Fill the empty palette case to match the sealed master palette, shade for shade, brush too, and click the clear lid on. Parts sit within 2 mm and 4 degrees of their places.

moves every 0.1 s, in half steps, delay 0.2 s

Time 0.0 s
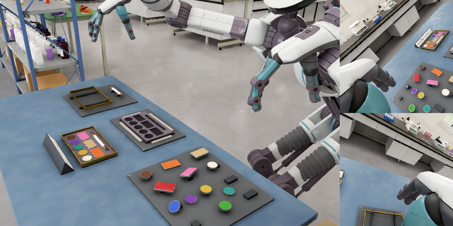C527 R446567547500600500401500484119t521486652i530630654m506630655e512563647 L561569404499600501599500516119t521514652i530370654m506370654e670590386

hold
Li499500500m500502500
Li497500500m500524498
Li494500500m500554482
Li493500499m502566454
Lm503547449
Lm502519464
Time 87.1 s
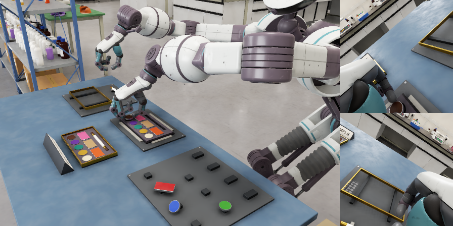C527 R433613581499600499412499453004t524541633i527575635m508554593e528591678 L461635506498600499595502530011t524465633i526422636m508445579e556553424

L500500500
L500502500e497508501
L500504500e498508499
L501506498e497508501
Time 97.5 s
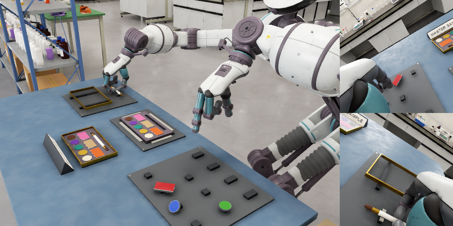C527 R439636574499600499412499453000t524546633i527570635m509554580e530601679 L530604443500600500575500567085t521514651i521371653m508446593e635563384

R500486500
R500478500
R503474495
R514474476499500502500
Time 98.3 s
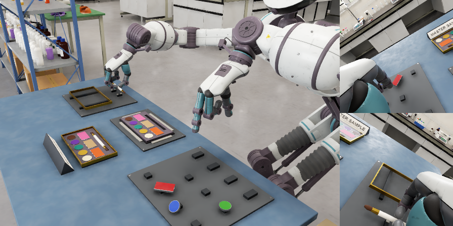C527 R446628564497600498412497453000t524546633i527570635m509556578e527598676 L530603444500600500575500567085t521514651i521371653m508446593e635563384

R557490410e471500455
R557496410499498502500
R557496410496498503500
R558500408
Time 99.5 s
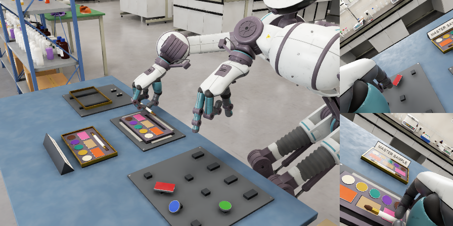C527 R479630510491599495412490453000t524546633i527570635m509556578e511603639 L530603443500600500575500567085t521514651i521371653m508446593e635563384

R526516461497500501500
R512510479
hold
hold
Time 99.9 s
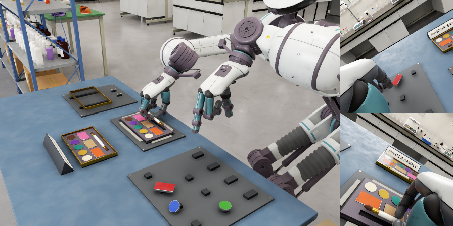C527 R485633501490599493412488453000t524546633i527570635m509556578e509606631 L530604443500600500575500567085t521514651i521371653m508446593e635563384

hold
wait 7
Rt500505499i501494497
hold
hold
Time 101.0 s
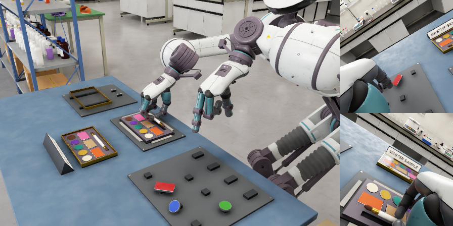C527 R484633501490599493412488453000t524546633i527570635m509556578e509606631 L530604443500600500575500567085t521514651i521371653m508446593e635563384

hold
R502508505506500505500
R502514510512500508500
R503516508510500507500
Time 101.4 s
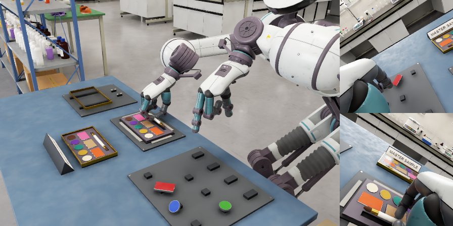C527 R484633502489599495412488453000t524546634i527570636m509556578e509606631 L530603444500600500575500567085t521514651i521371653m508446593e635563384

R501512503
R502506496
R503502495
hold
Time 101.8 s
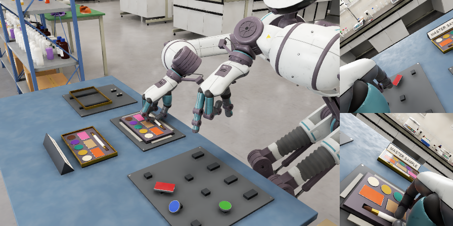C527 R485636503486599499413487453000t524546634i527570636m509556578e509606630 L530604443500600500575500567085t521514651i521371653m508446593e635563384

hold
hold
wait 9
Rt500503498i500497498
Rt500501500i500499500
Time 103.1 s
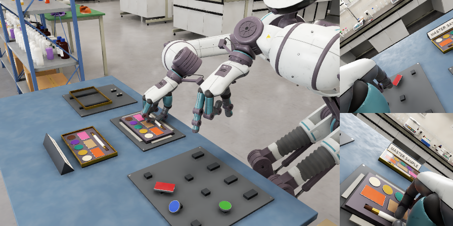C527 R485636502486599499413487453000t524546634i527570636m509556578e509606630 L530604443500600500575500567085t521514651i521371653m508446593e635563384

Rt500499500i500501500
hold
Rt500498500i500502500
Rt500498500
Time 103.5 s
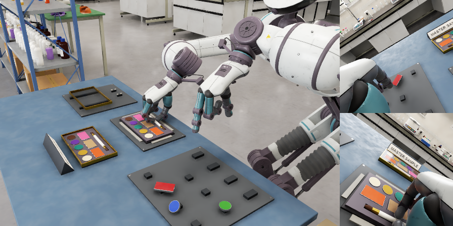C527 R485636502486599499413487453000t524546634i527570636m509556578e509606630 L530604443500600500575500567085t521514651i521371653m508446593e635563384

Rt500498500
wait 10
Rt501499500
hold
hold
R500486500t500498500i500502499
R496472503t499495500i499505499m500499504
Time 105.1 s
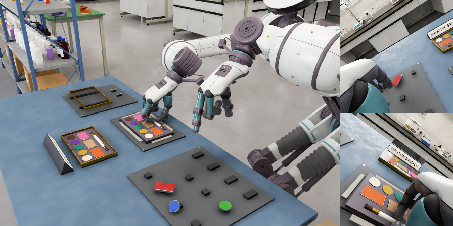C527 R485636502486599499413487453000t525543633i527572636m509556578e509606630 L530604443500600500575500567085t521514651i521371653m508446593e635563384

R481466515501498498500t500493500i499508500m500499507
R460470532502498496500t500490501i499510500m500500507e502474532
R436470549500498496500t500489502i499511500m500500508e506472547
R420466559500498496500t500489501i499511500m500500507
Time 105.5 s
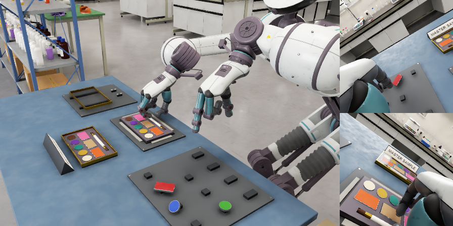C527 R481630505487599499413489452011t524536634i526580635m509555585e509602632 L530604443500600500575500567085t521514651i521371653m508446593e635563384

R412468566500496496500t500490503i498511503m500499506
R409472567500496496500t498490508i497510509
R409478567500496496500t496490513i497510513e513484546
R409482567500498496500t498491514i498506515e511482541
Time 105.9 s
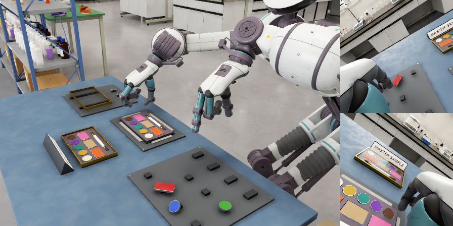C527 R464624518490600499414491450032t524522638i524595640m509554592e511598643 L530603444500600500575500566085t521514651i521371653m508446593e635563384

R409484569500498496500t501491510i499510510e511486537
R409486569500498496500t502489505i500510504e510490529
R409490569500498496500t502489502i500511501e508490524
R409496569500496496500t501489500i500511500
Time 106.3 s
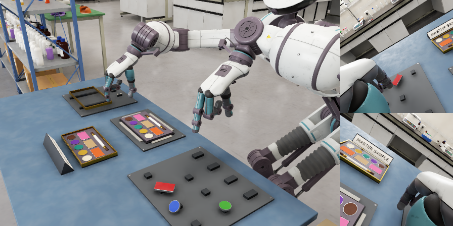C527 R446620532494600500415495448052t523509653i521608655m509554593e513595650 L530603443500600500575500567085t521514651i521371653m508446593e635563384

R409502569t501488500i500511500
R409506567501498498500t498488499i500509499
R417512562501498498500t498489499i500509499
R426518555500498496500t498493498i500507498
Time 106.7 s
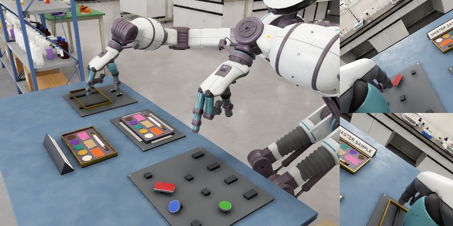C527 R427620546497600500416498446074t523494653i521622654m509554593e514594652 L530603444500600500575500567085t521514651i521371653m508446593e635563384

R443520543499498497500t499496499e496498494
R459518529501498498500
R480508515
R494504504
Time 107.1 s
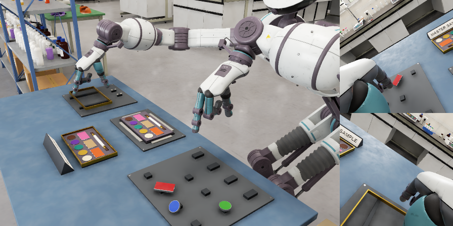C527 R414624556501600500417501444085t521486652i521629652m509554593e513594651 L529603444500600500575500567085t521514651i521371653m508446593e635563384

R500500500
hold
hold
hold
Ri502500501m500500507
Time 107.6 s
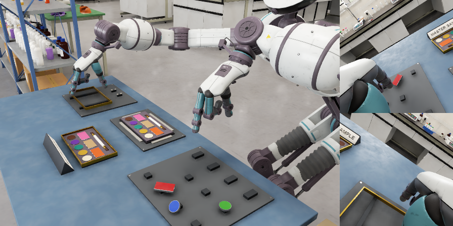C527 R414624556500600500417500445085t521486652i521629652m509554593e513594651 L530604444500600500575500566085t521514651i521371653m508446593e635563384

Ri505500501m499507529
Ri507500501m497537553
Ri506500501m492564550
Rm498564529
Rm503534507
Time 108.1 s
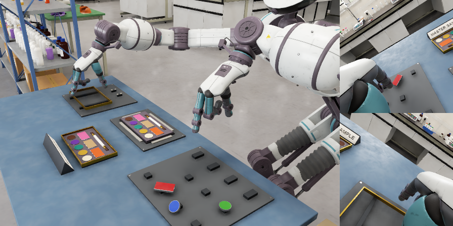C527 R414624556500600500417500445103t521486652i528630653m503588647e513594651 L530603443500600500575500567085t521514651i521371653m508446593e635563384

Rm503518500
hold
hold
hold
